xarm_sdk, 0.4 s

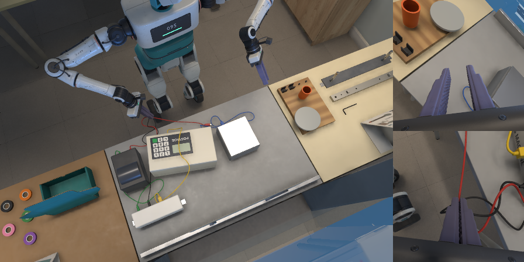R 336 -262 44, 24 33 -91, 82 -58 0, 1. L 512 332 214, 68 14 -72, 62 -63 46, 30. Base. Camera 993 -302 1458, -31 15 -94, 47 88 -1
right.set_servo_cartesian([335.7, -262.1, 43.7, 179.7, -24.3, 54.8])
right.set_gripper_position(10)
left.set_servo_cartesian([511.9, 332.1, 214.4, 147.3, -31.0, 62.8])
left.set_gripper_position(198)
base.move(0.0, 0.0, 0.0)

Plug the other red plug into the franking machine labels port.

right.set_servo_cartesian([379.9, -323.8, 44.7, 179.9, -24.1, 54.7])
right.set_gripper_position(0)
left.set_servo_cartesian([512.0, 332.0, 214.4, 147.4, -31.0, 62.8])
base.move(0.2, 0.0, 0.0)
